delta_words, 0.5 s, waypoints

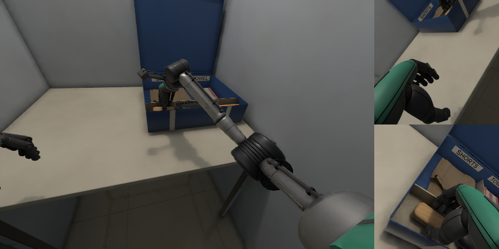R -76 327 535, -8 100 -1, -28 -2 96, 37, tips 15 22 124, 21 75 125, 4 72 124, -13 75 122, -27 77 109. L -349 299 176, 2 99 13, -23 13 -97, 62, tips 15 -8 124, 21 -85 126, 4 -86 125, -13 -86 122, -28 -88 109. Base. Head -22 24. Camera 433, 6 61 79, 100 -10 0

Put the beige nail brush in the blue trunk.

R right 1 up 17 tipaway 0 open 11t500495500i500500500m500508501r500501500l500500500 L right 0 open 1t500501500i500500500m500500500r500501500l500500500 B500500500
